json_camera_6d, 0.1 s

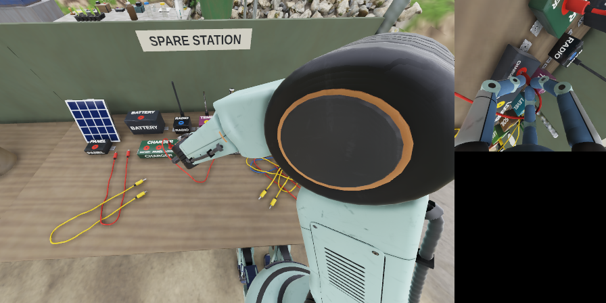R -124 -40 653, -10 -16 98, -11 -98 -17, 8, tips 0 -18 147, 8 4 144, -9 4 144. Base. Head -3 54. Camera 582, 0 -58 -81
{"arm": {"position": [-0.124, -0.040, 0.653], "rotation": [-0.989, 0.121, -0.084, -0.106, -0.980, -0.166], "gripper": 0.008, "thumb": [0.000, -0.018, 0.147], "index": [0.008, 0.004, 0.144], "middle": [-0.009, 0.004, 0.144]}, "base": [0.000, 0.000, 0.000], "head": [-0.050, 0.949]}

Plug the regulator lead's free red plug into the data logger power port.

{"arm": {"position": [-0.124, -0.031, 0.662], "rotation": [-0.989, 0.123, -0.084, -0.108, -0.981, -0.162], "gripper": 0.000, "thumb": [0.000, -0.018, 0.147], "index": [-0.001, 0.002, 0.140], "middle": [0.001, 0.001, 0.140]}, "base": [0.000, 0.000, 0.000], "head": [-0.052, 0.947]}
